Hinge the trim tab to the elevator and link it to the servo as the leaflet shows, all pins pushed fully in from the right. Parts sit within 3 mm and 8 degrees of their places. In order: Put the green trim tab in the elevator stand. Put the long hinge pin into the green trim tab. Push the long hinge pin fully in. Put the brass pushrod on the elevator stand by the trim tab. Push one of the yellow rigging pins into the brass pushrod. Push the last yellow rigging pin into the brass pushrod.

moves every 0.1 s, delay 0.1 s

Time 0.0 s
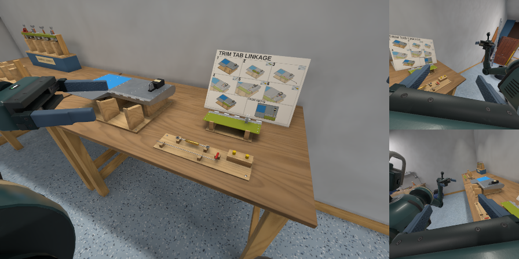C537 R562520291407507535536506593110e611585244 L459535317597508524524499403110e402599276 E521538

hold
B500501500
B500503500
B501505499
B502508499
B502511499
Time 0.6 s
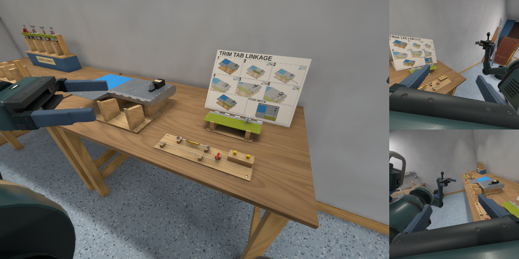C537 R562520291407507535536505593110e610585244 L459535317597508524524499403110e401599276 E521538

B502514499
B502517498
B503519498
B503521498
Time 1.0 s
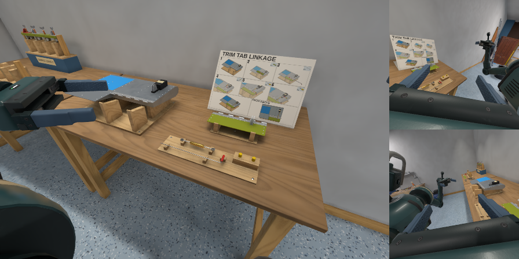C537 R562520291407507535536506593110e610585244 L459535317597508524524499403110e401599276 E521538

B504524498
B504526497
B504527497
B505529497
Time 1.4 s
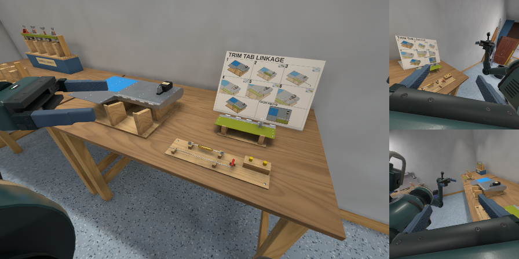C537 R562520291407507535536506593110e610585244 L459535317597508524524499403110e401599276 E521538

B505532497
B505533497
B505534497
B506535497
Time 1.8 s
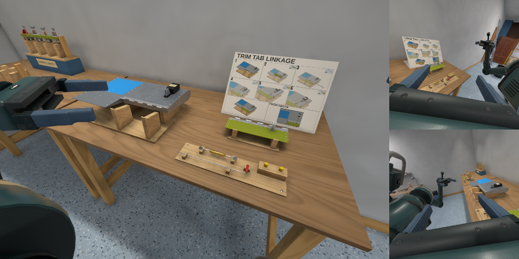C537 R562520291407507535536505593110e609585245 L459535317597508524524499403110e400599277 E521538

B506537496
B506538496
B506539496
B506539496
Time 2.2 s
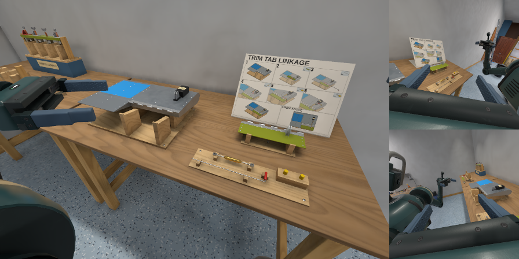C537 R562520291407507535536505593110e609585245 L459535317597508524524499403110e400599277 E521538

B506539496
B506539496
B506539496
B506539496
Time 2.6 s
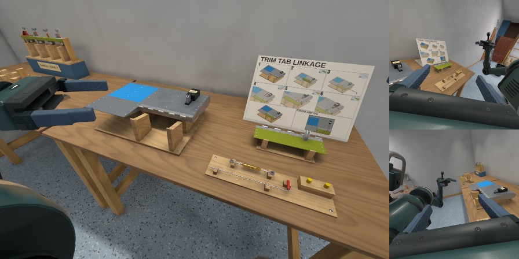C537 R562520291407507535536506593110e609585245 L459535317597508524524499403110e400599277 E521538

B506539497
B506538497
B506537496
B506535496
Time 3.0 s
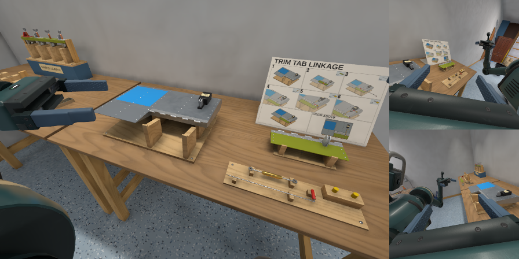C537 R562520291407507535536506593110e609585245 L459535317597508524524499403110e401599277 E521538

B506535496
B505533497
B505532497
B505530497
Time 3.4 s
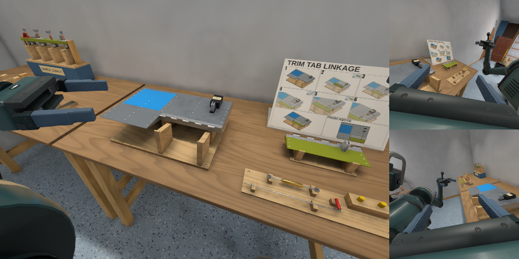C537 R562520291407507535536506593110e611585244 L459535317597508524524499403110e402599276 E521538

B504528497
B504527497
B504524498
B503521498
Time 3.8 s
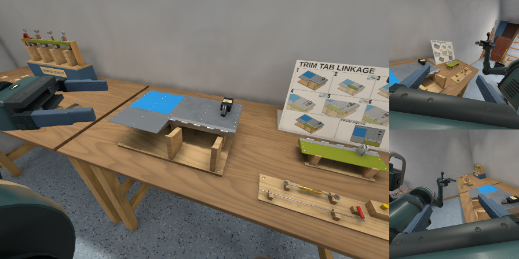C537 R562520291407507535536505593110e610585245 L459535317597508524524499403110e401599276 E521538

B503519498
B503517498
B502514499
B501511499
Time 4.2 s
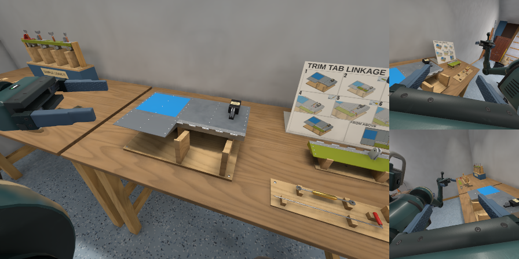C537 R562520291407507535536506593110e610585244 L459535317597508524524499403110e402599276 E521538

B501509499
B501506499
B501503500
hold
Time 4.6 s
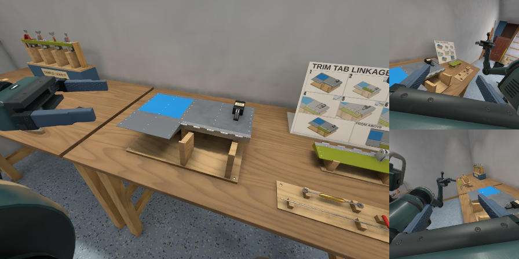C537 R562520291407507535536506593110e611585244 L459535317597508524524499403110e402599275 E521538

hold
hold
E499500
E483502
E455504
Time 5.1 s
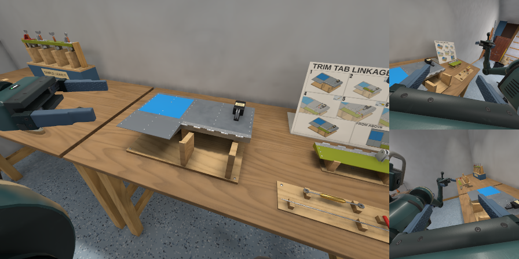C537 R562520291407507535535506593110e611585244 L459535317597508524524499403110e402599276 E521538

E426507
E410508
E417508
E444505
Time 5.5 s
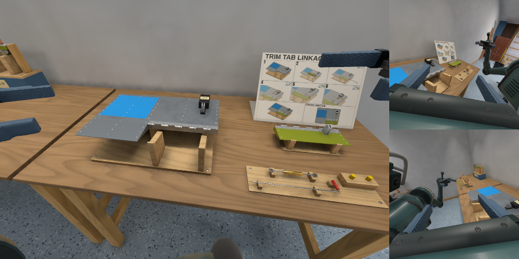C539 R544519305401507510511506599110e603584272 L437534304588508548548499412110e393599249 E506539

hold
hold
hold
hold
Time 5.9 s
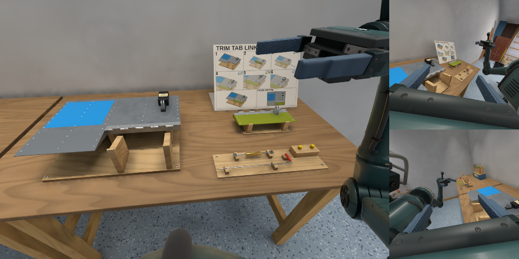C540 R528519312401507491491506599110e593584291 L424534291577508564564499423110e391599228 E495540

hold
hold
R504505507498503498460
R509512515497507495460
R516520526495512492460
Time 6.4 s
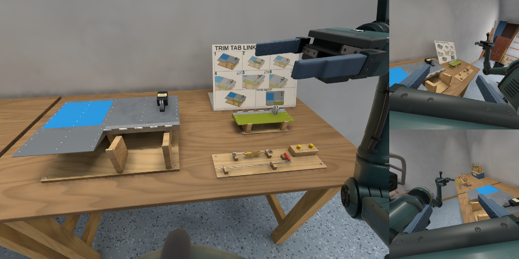C540 R529520314401509494494508600105e593584291 L424534290577508564564499423110e391599228 E495540

R522527535492517490460
R527533541490520488460
R529535544490521487460
R531536546490522486467e518492488
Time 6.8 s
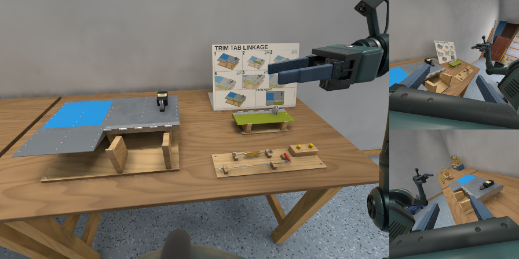C540 R540533330405526517522518596069e602583284 L423534290577508564564499423110e391599228 E495540

R532537545490522486500
R532537545490522486500
R532537545489523485500
R532536544490523486500
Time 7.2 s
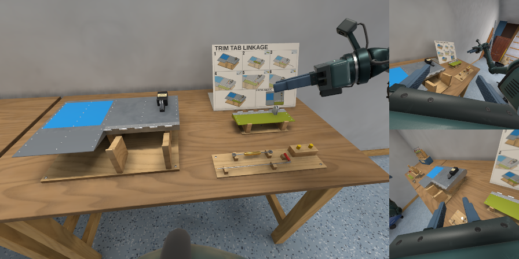C540 R555552352426552542560524576040e611577280 L423534290577508564564499423110e391599228 E495540

R533536544490523486500
R534536543490522486500e497489512
R534536543490522485500e493490516
R533535542490523486500e490490519
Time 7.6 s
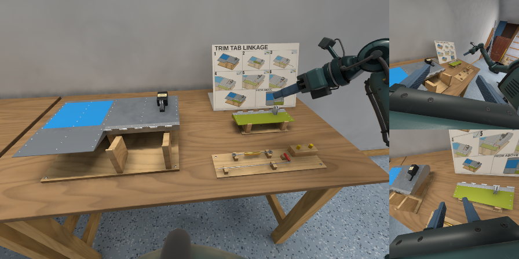C540 R571568370455573552586518548040e610572284 L424534290577508564564499423110e391599228 E495540

R533534541490523486500e486490521
R531531537491520487500
R526527532492517488500
R519519524494513491500
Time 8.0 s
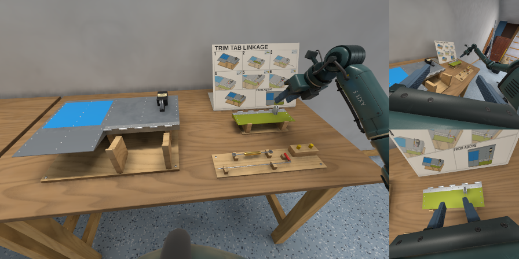C540 R584581385483585550597507522040e606569291 L424534290577508564564499423110e391598228 E495540

R511512516497509494500
R505505507499505497500
hold
hold
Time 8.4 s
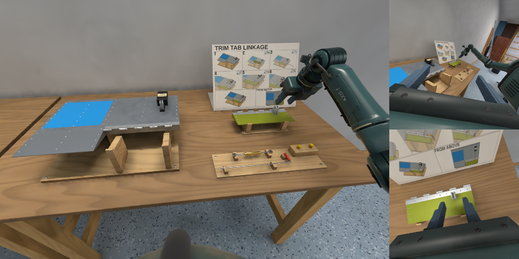C540 R588586390495588546600500510040e601566296 L424534290577508564564499423110e391599228 E495540

hold
R499500501
hold
R499504502500500500492
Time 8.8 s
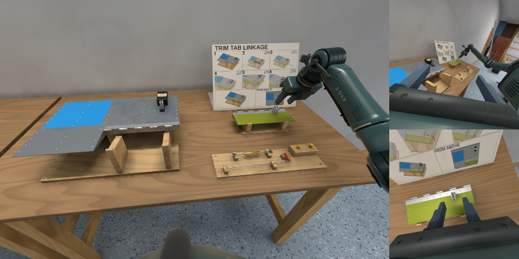C540 R588586390495588547600500510040e601566297 L423534290577508564564499423110e391599228 E495540

R499510504500499500500
R498516506
R498519508
R498519509500500499500
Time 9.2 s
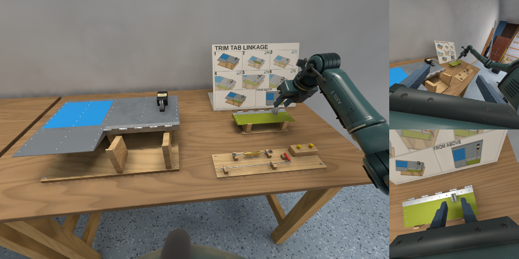C540 R587592393495588546599500511032e599567297 L423534290577508564564499423110e391599228 E495540

R498517509
R499515508
R500513507
R500510505
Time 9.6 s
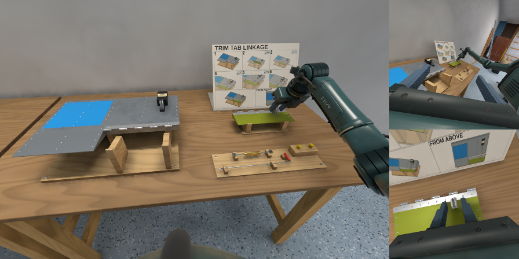C540 R587599396496589546599499511032e596568299 L423534290577508564564499423110e391599228 E495540

hold
hold
R500500500500500500468
R500500500
